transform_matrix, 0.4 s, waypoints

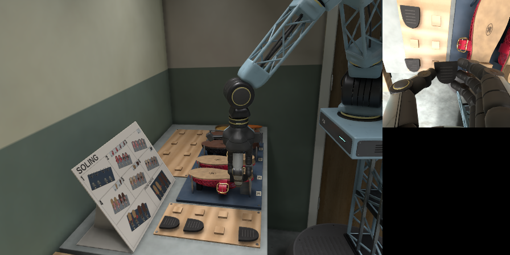R 549 297 132, 0 -2 -100, -11 -99 3, 45, tips 0 -35 175, 30 33 178, 0 34 178, -30 23 176. Camera 593 1146 604, 12 -94 -33, -99 -10 -6
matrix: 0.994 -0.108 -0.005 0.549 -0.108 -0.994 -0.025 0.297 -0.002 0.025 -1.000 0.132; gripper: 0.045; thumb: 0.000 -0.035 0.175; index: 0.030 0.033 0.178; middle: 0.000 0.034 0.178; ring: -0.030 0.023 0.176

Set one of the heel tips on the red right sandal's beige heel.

matrix: 0.991 -0.136 -0.016 0.505 -0.137 -0.990 -0.030 0.216 -0.012 0.032 -0.999 0.139; gripper: 0.030; thumb: 0.000 -0.019 0.170; index: 0.030 0.021 0.175; middle: 0.000 0.020 0.175; ring: -0.030 0.021 0.176
